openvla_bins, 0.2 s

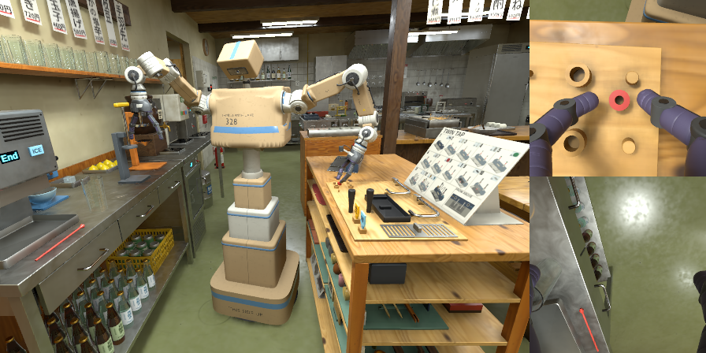R -493 -167 1116, 4 95 30, 96 5 -28, 126, tips 0 -74 146, 0 74 147. L 360 10 1277, -46 85 25, -4 -30 95, 32, tips 0 25 147, 0 -24 147. Base. Camera 1296, -4 -95 -30

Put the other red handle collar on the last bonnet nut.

128 128 128 128 128 128 255 128 128 128 128 128 128 129 136 131 128 128 128 65 128 128 128 128 128 128 128 128 128
